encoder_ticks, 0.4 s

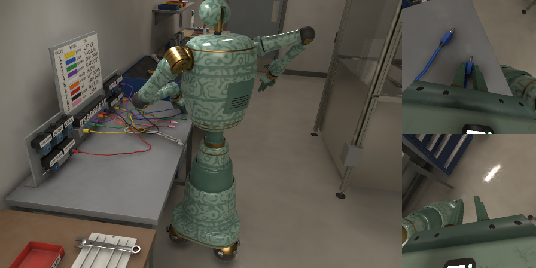R joints 65 145 -120 138 86 -14 -14, 105 -482 153, 49 0 -87, 1 -100 0, 26. L joints 37 27 -73 106 65 -71 8, 336 -14 15, 8 -50 -86, -99 -15 0, 18. Torso joints 421. Base. Camera -1145 1042 827, 68 -56 -47, -61 -79 5
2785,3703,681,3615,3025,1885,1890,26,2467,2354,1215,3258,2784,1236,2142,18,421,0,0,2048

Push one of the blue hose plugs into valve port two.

2785,3704,682,3616,3025,1885,1890,26,2479,2359,1219,3280,2797,1214,2162,0,421,0,0,2048
